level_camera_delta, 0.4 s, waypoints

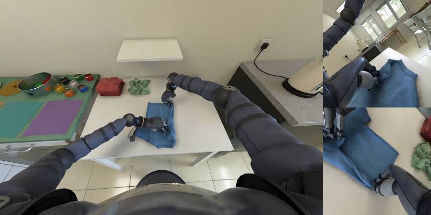R 69 623 496, 47 88 -2, -88 47 2, 0, tips 14 39 126, 22 50 126, 5 51 125, -12 47 122, -28 49 109. L 15 622 284, 53 85 0, -85 53 0, 0, tips 15 -42 124, 22 -53 126, 2 -50 125, -13 -47 122, -28 -49 109. Base. Camera 652, 0 80 60, 100 0 0

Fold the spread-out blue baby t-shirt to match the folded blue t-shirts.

R500500500500500501506t502491499i499514500m500512500r500517500l499520501 L500500500500500502506t501512500i498489499m502487500r499485500l500483500 B500500500
